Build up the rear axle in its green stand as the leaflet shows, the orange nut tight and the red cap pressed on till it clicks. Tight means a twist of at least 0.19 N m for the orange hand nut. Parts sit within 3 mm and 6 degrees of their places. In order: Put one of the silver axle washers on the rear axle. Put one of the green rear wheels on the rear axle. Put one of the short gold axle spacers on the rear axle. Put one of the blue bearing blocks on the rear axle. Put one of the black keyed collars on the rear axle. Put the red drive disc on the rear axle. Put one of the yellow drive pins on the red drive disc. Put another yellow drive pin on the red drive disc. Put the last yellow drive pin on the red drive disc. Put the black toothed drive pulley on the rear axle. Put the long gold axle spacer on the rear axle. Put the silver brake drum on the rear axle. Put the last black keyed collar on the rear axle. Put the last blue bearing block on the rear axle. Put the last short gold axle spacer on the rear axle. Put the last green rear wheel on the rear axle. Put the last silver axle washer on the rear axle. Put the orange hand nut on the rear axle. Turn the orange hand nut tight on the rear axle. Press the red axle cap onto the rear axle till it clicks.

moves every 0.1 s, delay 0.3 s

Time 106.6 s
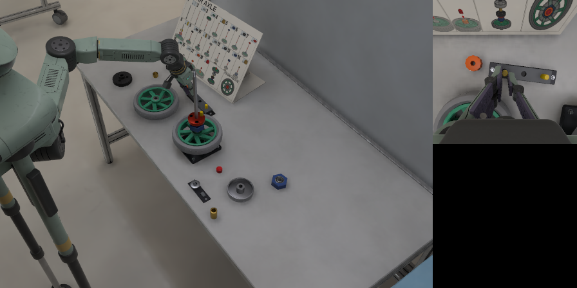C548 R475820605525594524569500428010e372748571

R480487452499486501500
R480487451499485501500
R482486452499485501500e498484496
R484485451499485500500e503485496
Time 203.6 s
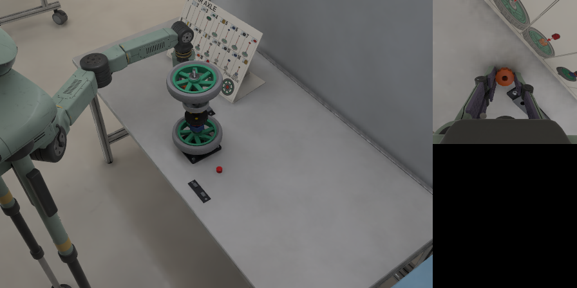C548 R469830626500600500600500491036e400766568

R502463490500493500500
R503458483500489500500
R503453479500487500500
R503452478499486501500e494482500
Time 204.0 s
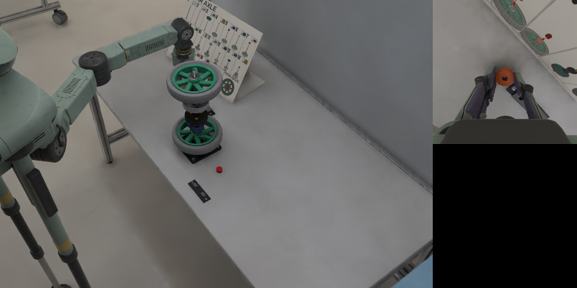C548 R470823625500600500600500493035e398761569

R504451478499485501500e499480499
R505453478499485500500
R504451477499486500500
R503452478499486500500e500471496
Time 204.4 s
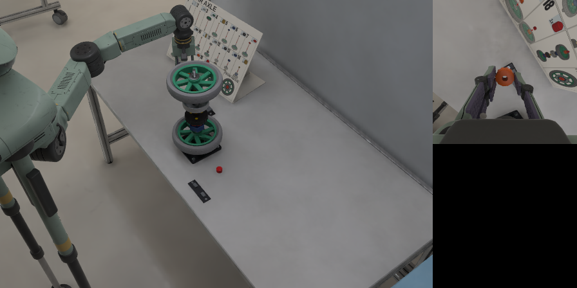C548 R471805617500600501599500510035e394755570

R504452478499486500500e502466494
R504452478499486500500
R504451477500485500500
R504453476500485500500
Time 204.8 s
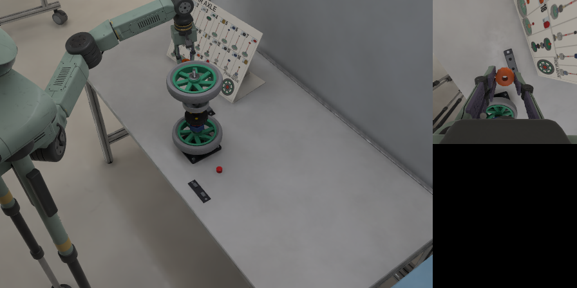C548 R473782607500600501594500534035e394740568

R505454473499485500500
R505457471499485501500
R506460467500484500500
R507464462500483500500
